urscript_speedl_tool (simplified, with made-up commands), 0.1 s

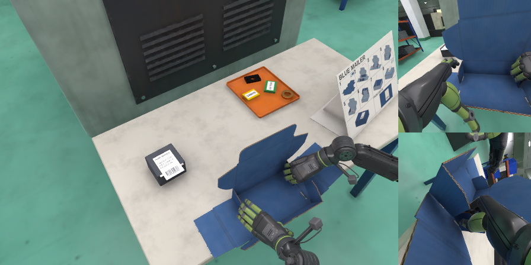R 287 955 555, -25 89 38, -84 -1 -54, 0, tips 16 42 124, 21 55 126, 4 52 125, -13 50 121, -27 48 109. L 167 908 383, 16 81 56, 80 22 -56, 96, tips 15 36 106, 21 -130 107, 4 -131 108, -13 -131 104, -31 -125 83. Base. Camera 989, -5 77 63, 100 6 0

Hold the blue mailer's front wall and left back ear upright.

right: speedl(in_tool([0.002, 0.001, -0.004, 0.00, -0.02, 0.00]), a=5)
right: rq_move(254)
right: set_thumb([0.000, 0.000, 0.000])
right: set_index([0.000, 0.000, 0.000])
right: set_middle([0.000, 0.000, 0.000])
right: set_ring([0.000, 0.000, 0.000])
right: set_little([0.000, 0.000, 0.000])
left: speedl(in_tool([-0.009, -0.070, 0.085, 0.04, -0.01, 0.03]), a=5)
left: rq_move(1)
left: set_thumb([0.000, 0.000, 0.000])
left: set_index([0.000, 0.000, 0.000])
left: set_middle([0.000, 0.000, 0.000])
left: set_ring([0.000, 0.000, 0.000])
left: set_little([0.000, 0.000, 0.000])
set_base([0.000, 0.000, 0.00])
